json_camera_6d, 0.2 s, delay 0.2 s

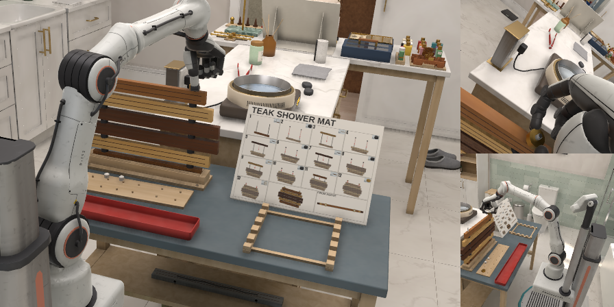R -105 -194 1742, -6 91 40, 26 -37 89, 5, tips 13 47 155, 36 83 156, 9 64 98, -14 59 88, -31 58 79. Base. Camera 856, 7 -91 -41
{"arm": {"position": [-0.105, -0.194, 1.742], "rotation": [-0.963, -0.163, 0.216, 0.263, -0.374, 0.890], "gripper": 0.005, "thumb": [0.013, 0.047, 0.155], "index": [0.036, 0.083, 0.156], "middle": [0.009, 0.064, 0.098], "ring": [-0.014, 0.059, 0.088], "little": [-0.031, 0.058, 0.079]}, "base": [0.000, 0.000, 0.000]}

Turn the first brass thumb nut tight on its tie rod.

{"arm": {"position": [-0.106, -0.194, 1.742], "rotation": [-0.963, -0.163, 0.216, 0.263, -0.374, 0.889], "gripper": 0.000, "thumb": [0.027, 0.053, 0.152], "index": [0.028, 0.078, 0.153], "middle": [0.009, 0.064, 0.097], "ring": [-0.014, 0.059, 0.087], "little": [-0.030, 0.058, 0.079]}, "base": [0.000, 0.000, 0.000]}
